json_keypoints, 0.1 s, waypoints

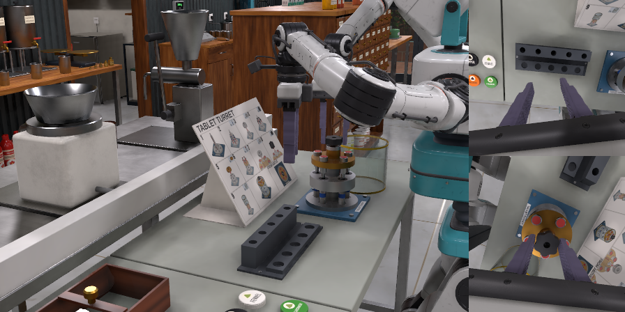R 358 -4 200, 0 1 -100, 96 27 0, 47. L 360 325 249, 0 0 -100, 26 -97 0, 54. Base. Camera -76 1468 614, 43 -85 -29, -89 -45 -2
{"right": {"points": [358.5, -4.7, 319.8, 326.0, -13.2, 199.8, 390.7, 5.2, 199.9]}, "left": {"points": [360.1, 325.6, 368.5, 369.5, 289.6, 248.6, 350.5, 360.8, 248.4]}, "base": [0.0, 0.0, 0.000]}

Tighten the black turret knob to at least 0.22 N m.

{"right": {"points": [358.4, -4.6, 319.8, 320.8, -15.0, 199.8, 395.9, 7.1, 199.9]}, "left": {"points": [360.4, 324.8, 367.9, 369.8, 288.8, 248.0, 350.8, 360.0, 247.8]}, "base": [-0.2, 0.1, 0.000]}
